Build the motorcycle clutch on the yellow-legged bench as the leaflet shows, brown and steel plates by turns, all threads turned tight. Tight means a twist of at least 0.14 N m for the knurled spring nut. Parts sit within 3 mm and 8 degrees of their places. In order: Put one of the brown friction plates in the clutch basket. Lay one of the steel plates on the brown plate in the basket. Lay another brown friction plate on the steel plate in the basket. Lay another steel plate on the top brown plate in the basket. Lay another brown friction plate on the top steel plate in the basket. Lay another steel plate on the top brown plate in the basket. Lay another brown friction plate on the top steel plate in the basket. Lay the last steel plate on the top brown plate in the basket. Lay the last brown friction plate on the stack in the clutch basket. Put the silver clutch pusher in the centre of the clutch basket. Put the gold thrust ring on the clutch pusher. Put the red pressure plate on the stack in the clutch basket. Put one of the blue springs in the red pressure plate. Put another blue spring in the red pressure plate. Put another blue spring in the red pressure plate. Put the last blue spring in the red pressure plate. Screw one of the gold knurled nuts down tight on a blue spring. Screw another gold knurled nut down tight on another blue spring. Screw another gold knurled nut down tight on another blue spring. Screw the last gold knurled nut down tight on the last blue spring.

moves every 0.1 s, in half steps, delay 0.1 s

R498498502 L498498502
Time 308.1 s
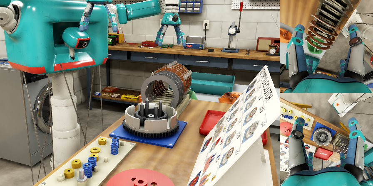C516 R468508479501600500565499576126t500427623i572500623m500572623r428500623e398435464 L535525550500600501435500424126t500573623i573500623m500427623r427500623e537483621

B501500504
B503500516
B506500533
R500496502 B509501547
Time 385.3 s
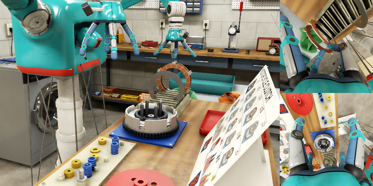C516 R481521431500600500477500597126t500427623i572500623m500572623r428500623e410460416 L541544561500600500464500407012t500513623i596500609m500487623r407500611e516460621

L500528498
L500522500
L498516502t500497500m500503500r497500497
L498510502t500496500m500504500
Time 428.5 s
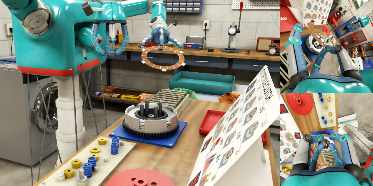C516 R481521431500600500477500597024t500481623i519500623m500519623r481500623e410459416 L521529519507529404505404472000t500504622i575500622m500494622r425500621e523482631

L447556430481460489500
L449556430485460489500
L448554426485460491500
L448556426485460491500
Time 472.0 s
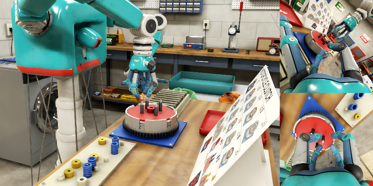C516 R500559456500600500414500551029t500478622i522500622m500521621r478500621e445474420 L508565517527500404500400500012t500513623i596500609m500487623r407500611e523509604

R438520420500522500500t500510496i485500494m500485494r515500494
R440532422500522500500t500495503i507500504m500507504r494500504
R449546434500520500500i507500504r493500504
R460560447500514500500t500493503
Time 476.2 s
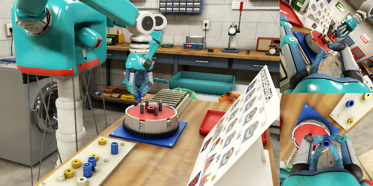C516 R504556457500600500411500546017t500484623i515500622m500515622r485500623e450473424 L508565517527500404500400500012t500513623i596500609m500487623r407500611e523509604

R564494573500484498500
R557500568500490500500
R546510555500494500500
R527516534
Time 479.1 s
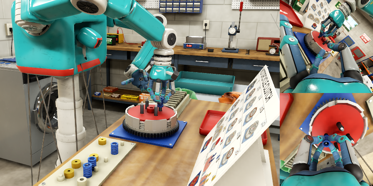C516 R520570476500600500407500536017t500485622i515500622m500515623r485500622e468483437 L508565517527500404500400500012t500513623i596500609m500487623r407500611e523509604

R498508500t500509495i490499495m501488494r512499493
R498508500i490499495m501488494r513499493
R498508500i489499495m501487494r513499493
R498508500i489499495m501487494r513499494
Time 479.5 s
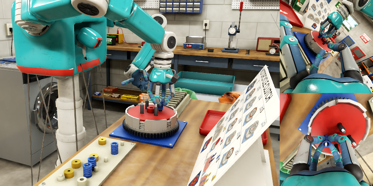C516 R520572476500600500407500536017t500485622i515500622m500515623r485500622e469485437 L508565517527500404500400500012t500513623i596500609m500487623r407500611e523509604

R498508500t500509495i489499494m501487493r514499493
Ri489499494m501486493r514499493
Ri489499494m501486493r514499493
Rt500510495i488499494m501486493r515499492
Ri488499494m501486493r515499492
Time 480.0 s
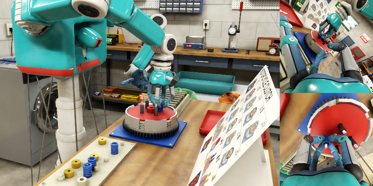C516 R520573476500600500407500536016t500485622i515500622m500515622r485500622e469485437 L508565517527500404500400500012t500513623i596500609m500487623r407500611e523509604

Rt500506497i493499497m501491496r509499496
R498498500500504500500t500501500i499500500m500498500r502500500
R498498500500506500500t500499500i501500500m500501500r499500500
Rt500498500i502500500m500503500r498500500
Rt500497499i503500499m500504499r497500499
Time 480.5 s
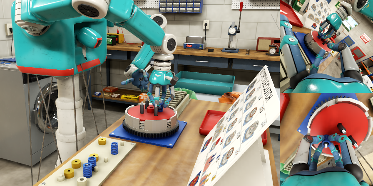C516 R520573476500600500408500538020t500483622i517500622m500517623r483500623e469485437 L508565517527500404500400500012t500513623i596500609m500487623r407500611e523509604

R500496500t500496500i504500500m500504500r496500500
R500486500t500497500m500503500
R498468502t500498500m500503500r496500500
R496448500t500498500i503500500m500503500r497500500e490468497
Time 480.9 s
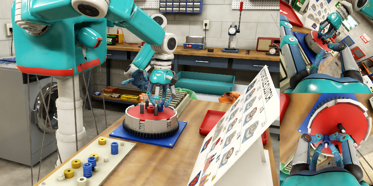C516 R520570476500600500408500538027t500479622i520500622m500520623r480500623e468484437 L508565517527500404500400500012t500513623i596500609m500487623r407500611e523509604

R496428496t500498501i503500501e484456495
R487430483t500498501e473458484
R465456457r499500501
R447484430
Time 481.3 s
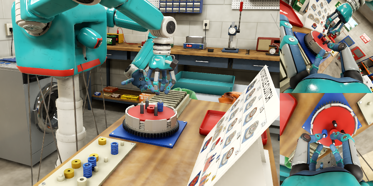C516 R517558471500600500408500538032t500477623i522500623m500522623r478500623e462476432 L509565517527500404500400500012t500513623i596500609m500487623r407500611e523509604

R440500418500498500500
R440508418
R440512420
R438512418
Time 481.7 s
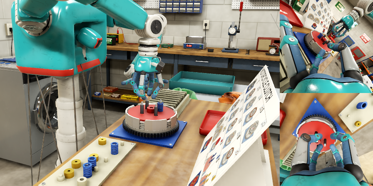C516 R504559453500600500407500538032t500477623i523500623m500523623r477500623e446475420 L508565517527500404500400500012t500513623i596500609m500487623r407500611e523509604

R438512418500498500500e427502463
R438516418e427502469
R442526422e432506473
R447540430
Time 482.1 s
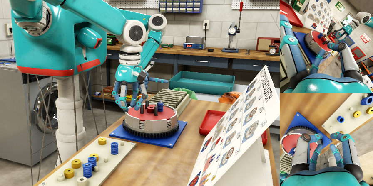C516 R491564435500600500407500537032t500477623i523500623m500523623r477500623e430476413 L508565517527500404500400500012t500513623i596500609m500487623r407500611e523509604

R458556443
R469558458500498500500
R482542477
R491524489
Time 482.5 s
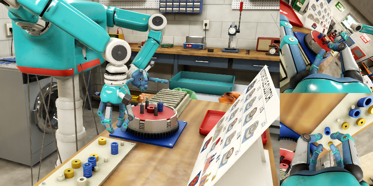C516 R484576425500600500407500536032t500477623i523500623m500523623r477500623e426481411 L508565517527500404500400500012t500513623i596500609m500487623r407500611e523509604

R496510496
R498502500
R498498500
R498498500
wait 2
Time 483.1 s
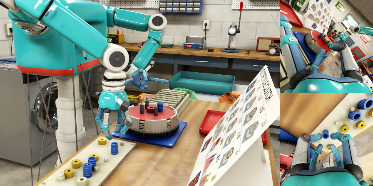C516 R484578424500600500407500536032t500477623i523500623m500523623r477500623e426482410 L508565517527500404500400500012t500513623i596500609m500487623r407500611e523509604

R498512502
R498528502
R498532502
R498530502
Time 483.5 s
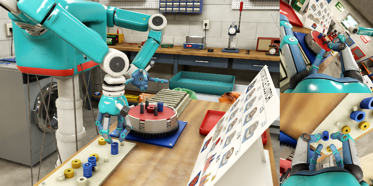C516 R484583425500600500407500536032t500477623i523500623m500523623r477500623e428484410 L508565517527500404500400500012t500513623i596500609m500487623r407500611e523509604

R498526502
R498520500
R498510500
R498502500
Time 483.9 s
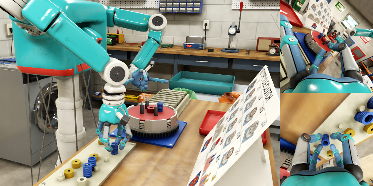C516 R484588425500600500407500536032t500477623i523500623m500523623r477500623e430487411 L508565517527500404500400500012t500513623i596500609m500487623r407500611e523509604

hold
Rt500504500i496500500m500497500r505500499
Rt500505500i495500500m500491500r506500499
Rt500505500m500496501r506500500
Rt500505500i495500500m500496500r505500500
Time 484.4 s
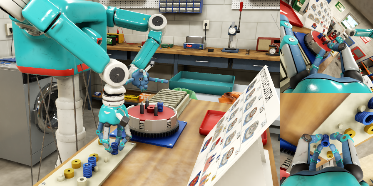C516 R484588425500600500407500536024t500481623i519500623m500518623r481500623e430487411 L508565517527500404500400500012t500513623i596500609m500487623r407500611e523509604

Rt500505500i495500500m500496500r504500500
Rt500502499i497500499m500496499r503500499
Rt500504497i493500496m500492496r508500496
Rt500507496i490500495m500490495r511500494
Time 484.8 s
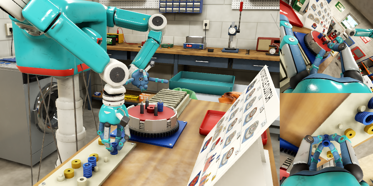C516 R484588425500600500407500536019t500484623i516500623m500516623r483500623e430487411 L508565517527500404500400500012t500513623i596500609m500487623r407500611e523509604

R500494500i490500495m500490495
R500474500i491500496m500491496
R498448500
R498420502m500492496e472462500
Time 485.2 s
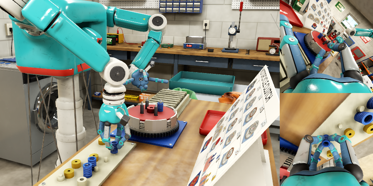C516 R484584425500600500407500536017t500484623i515500622m500514622r485500622e427484410 L508565517527500404500400500012t500513623i596500609m500487623r407500611e523509604

R500400504e468456502
R511398515e480460505
R524406532t500507496i490499495m500491495r510499495e501466510
R542432553t500507497i491499496m500492496
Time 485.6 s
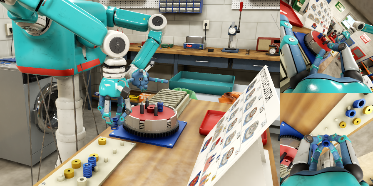C516 R486564427501600500407501536017t500484623i515500622m500514622r485500622e423475412 L508564517527500404500400500012t500513623i596500609m500487623r407500611e523509604

R558460572i491499496r509499496
R566478581i491499496r509499496
R568486583i491499496r509499496
R566490583
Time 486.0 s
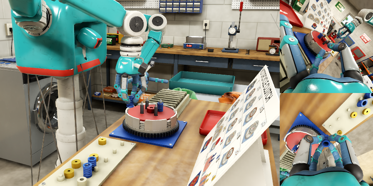C516 R499556443500600500407500536017t500484623i515500622m500514622r485500622e439474417 L508565517527500404500400500012t500513623i596500609m500487623r407500611e523509605

R564492581i491499495r510499495e584500546
R560498576i491499495r510499495e578498550
R551506566i491499496r510499496e566506545
R531514540i492499496m500493497r509499496
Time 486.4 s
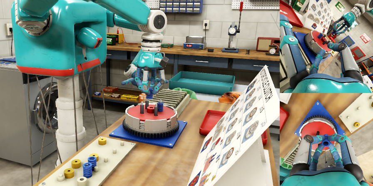C516 R512555460500600500407500536017t500484623i515500622m500514622r485500622e456474427 L508565517527500404500400500012t500513623i596500609m500487623r407500611e523509604

R511520515t500508496i492498496r509498495
R500514504i492498496r509498495
R498506502i492498496r509498495
Ri492498496r509498496
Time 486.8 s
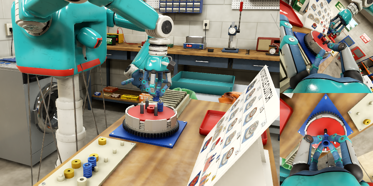C516 R515559464500600500407500536017t500484623i515500622m500514622r485500622e459476429 L508565517527500404500400500012t500513623i596500609m500487623r407500611e523509604

Ri492498496r509498496
R498498498i492498496r509498496
Ri492498496r509498496
Ri492498497r509498496
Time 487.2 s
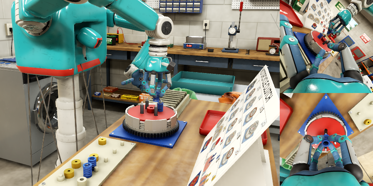C516 R515560464500600500407500536017t500484623i515500622m500514622r485500622e459476429 L508565517527500404500400500012t500513623i596500609m500487623r407500611e523509604

Ri492498497r509498496
Ri492498497r509498496
R498502502i492498496r509498496
R498506502i492497496r509498496
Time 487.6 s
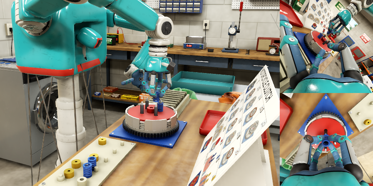C516 R515560464500600500407500536017t500484623i515500622m500514622r485500622e459477429 L508565517527500404500400500012t500513623i596500609m500487623r407500611e523509604

R500508502i492497496r509497496
R500508502i492497496m500494497r509497495
R498508502t500509495i492497496r509497496
R498508502i492497496r509497496
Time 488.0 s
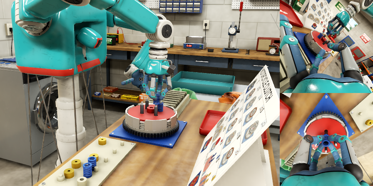C516 R516562464500600500407500536017t500484623i515500622m500514622r485500622e459478429 L508565517527500404500400500012t500513623i596500609m500487623r407500611e523509604

R498508502i492497496r509497496
R498510500i492497496r509497496
R498510500i492497496r509497496
R498508500i492497497r509497496
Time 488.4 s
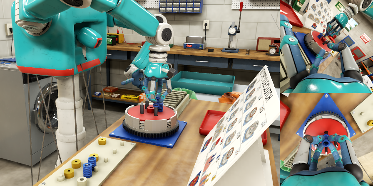C516 R516565464500600500407500536017t500484622i515500622m500514622r485500622e460479429 L508565517527500404500400500012t500513623i596500609m500487623r407500611e523509604

R498508500i492497497r509497496
R498508500i492497497r509497496
R498508500i492497496r509497496
R498508502i492497496r509497496
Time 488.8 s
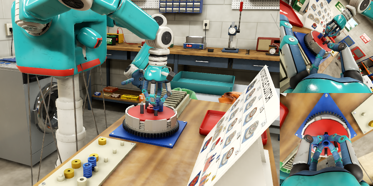C516 R516567464500600500407500536017t500484622i515500622m500514622r485500622e461481429 L508565517527500404500400500012t500513623i596500609m500487623r407500611e523509604

R498508502i492497496r509497496
R498508500i492497496r509497496
R498508500i492497496r509497496
R500508500i492497497r509497496
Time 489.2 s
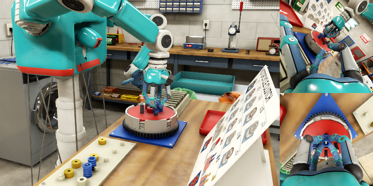C516 R516570464500600500407500536017t500484622i515500622m500514622r485500622e461482430 L508565517527500404500400500012t500513623i596500609m500487623r407500611e523509604

R500508500i492497497m500494498r509497496
R498508500i492497497r509497496
R498508500i492497496r509497496
R498506502i492497496r509497496
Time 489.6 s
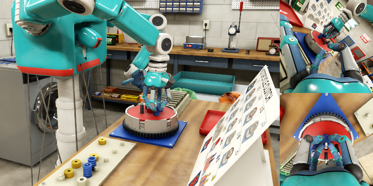C516 R516572464500600500407500536017t500484622i515500622m500514622r485500622e462484430 L508565517527500404500400500012t500513623i596500609m500487623r407500611e523509604

Ri492497496r509497496
Rt500510495i491497495m500493496r510497495
Ri489496495m500491496r512496495
Rt500512494i488496494m500490495r513496494
R498500500500502500500t500507497i493498497m500494498r507498497
R498500500500504500500t500501500i499500500m500499500r501500500
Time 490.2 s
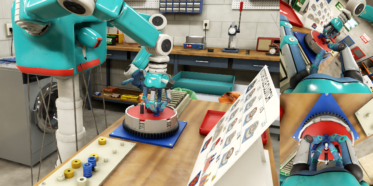C516 R516573464500600500407500536016t500484622i515500622m500514622r485500622e462484430 L508565517527500404500400500012t500513623i596500609m500487623r407500611e523509604

R498500500500504500500t500499500i501500500m500502500r498500500
Rt500497500i503500500m500503500r497500500
R498500500500502500500t500496500i504500500m500504500r496500500
R498496500t500496500i504500500m500504500r496500500
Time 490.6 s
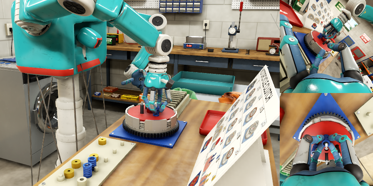C516 R516573464500600500408500538021t500482623i517500622m500516622r482500622e462484430 L508565517527500404500400500012t500513623i596500609m500487623r407500611e523509604

R498484500t500498500
R498464500m500504500
R496446500t500499500i502500500r498500500
R496428496m500503500
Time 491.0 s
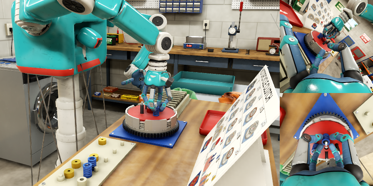C516 R516568464500600500408500539028t500479623i521500622m500520622r479500622e460480429 L508565517527500404500400500012t500513623i596500609m500487623r407500611e523509604

R485432481500504500500t500498501i502500501m500502501r498500501
R462456453500510500500
R445484430500516502500t500499500e437482461
R438502418500520502500
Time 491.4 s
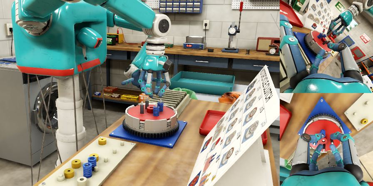C516 R510557457500600500410500543032t500477624i523500623m500523623r477500623e450474423 L508565517527500404500400500012t500513623i596500609m500487623r407500611e523509604

R438508418500522500500
R438508418500524500500
R436508417498524500500
R436510417498524500500
